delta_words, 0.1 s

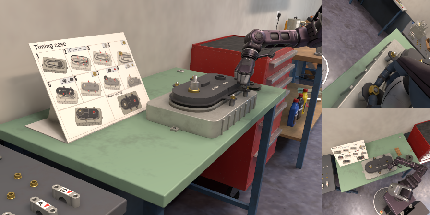R 344 366 1310, -1 100 2, -42 1 -91, 9, tips 14 23 91, 15 51 92, 6 38 53, -9 36 47, -18 35 43. Base. Camera 455, 2 33 94, 100 -7 0

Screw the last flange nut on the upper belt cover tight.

R left 4 up 1 away 1 open 1t500502500i499503500m500500505r500500503l500498504 B500500500
